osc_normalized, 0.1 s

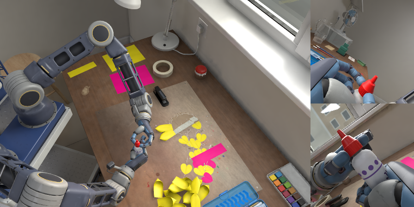R 658 143 856, -40 92 -4, 91 40 11, 0, tips 11 47 94, 17 31 64, 5 29 62, -8 24 57. L 674 97 916, -23 -97 -6, -97 24 -9, 8, tips 15 -24 90, 16 -52 92, 6 -37 53, -8 -35 48. Camera 887 -334 1794, -19 58 -79, 95 31 0

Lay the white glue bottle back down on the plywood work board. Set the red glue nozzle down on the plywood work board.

[0.017, 0.008, 0.000, 0.011, -0.017, -0.099, 1.00, 0.000, 0.000, 0.000, 0.000, 0.000, 0.000, 0.000, 0.000, 0.000, 0.000, 0.000, 0.000, 0.003, 0.000, 0.003, -0.006, 0.004, 0.110, 1.00, 0.000, 0.000, 0.000, 0.000, 0.000, 0.000, 0.000, 0.000, 0.000, 0.000, 0.000, 0.000]
